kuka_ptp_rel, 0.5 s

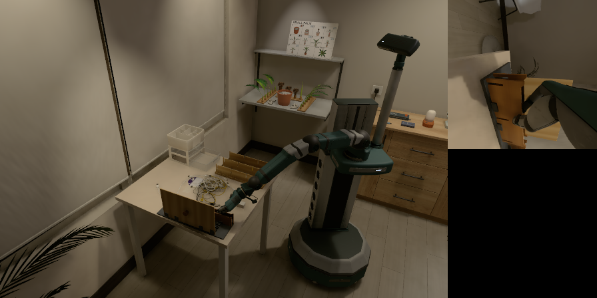R joints 68 76 48 -5 -56, 358 -791 66, -26 -69 -68, 89 -44 11, 0, tips 15 39 124, 17 53 126, 6 44 73. Torso joints 583. Base. Camera 1568 -772 1151, -86 0 -51, 1 100 0

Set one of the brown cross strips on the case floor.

PTP_REL {A1 0.00, A2 -3.31, A3 2.57, A4 0.74, A5 0.00}
SET_thumb({thumb_x 0.0, thumb_y 2.3, thumb_z -1.3})
SET_index({index_x 0.1, index_y -3.0, index_z -1.1})
SET_middle({middle_x 0.0, middle_y 0.1, middle_z -4.2})
